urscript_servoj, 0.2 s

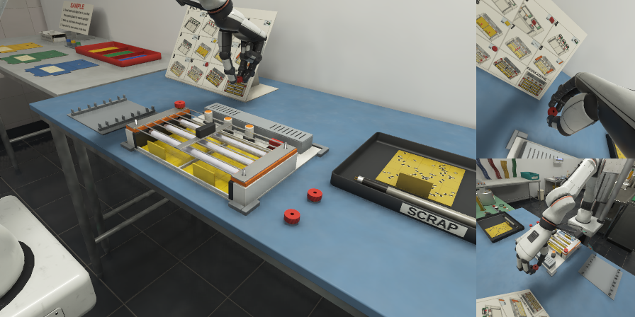R joints -13 31 78 -32 44 20, 799 138 108, 0 -2 -100, 99 -11 0, 17, tips 21 47 176, 34 86 177, 9 85 178, -14 61 79, -31 60 72. Torso joints 416. Base. Camera 77 -471 380, 66 55 -50, 65 -76 1
servoj([-0.2221, 0.5484, 1.3543, -0.5514, 0.7619, 0.3424])
rq_move(224)
set_thumb([0.021, 0.047, 0.176])
set_index([0.034, 0.086, 0.177])
set_middle([0.009, 0.085, 0.178])
set_ring([-0.014, 0.061, 0.079])
set_little([-0.031, 0.060, 0.072])
set_torso([0.416])
set_base([0.000, 0.000, 0.0000])

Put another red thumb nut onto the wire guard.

servoj([-0.1847, 0.4932, 1.4070, -0.3180, 0.7063, 0.0170])
rq_move(252)
set_thumb([0.022, 0.063, 0.171])
set_index([0.032, 0.078, 0.175])
set_middle([0.009, 0.077, 0.175])
set_ring([-0.014, 0.062, 0.079])
set_little([-0.030, 0.059, 0.072])
set_base([0.000, 0.000, -0.0001])
